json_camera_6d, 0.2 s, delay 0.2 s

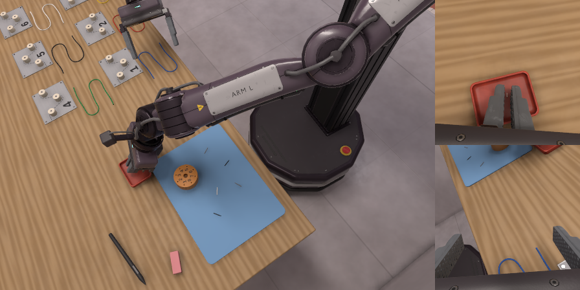R -172 -264 867, 29 92 27, -95 26 15, 110. L -218 53 805, -45 51 74, -27 -86 43, 7. Camera 764, -6 -43 -90
{"right": {"position": [-0.172, -0.264, 0.867], "rotation": [-0.068, 0.304, -0.950, -0.954, 0.260, 0.151], "gripper": 0.110}, "left": {"position": [-0.218, 0.053, 0.805], "rotation": [-0.853, 0.008, -0.522, -0.271, -0.861, 0.431], "gripper": 0.007}}

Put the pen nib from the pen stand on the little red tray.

{"right": {"position": [-0.171, -0.264, 0.867], "rotation": [-0.067, 0.304, -0.950, -0.954, 0.259, 0.150], "gripper": 0.110}, "left": {"position": [-0.218, 0.052, 0.803], "rotation": [-0.852, 0.007, -0.523, -0.271, -0.861, 0.430], "gripper": 0.020}}
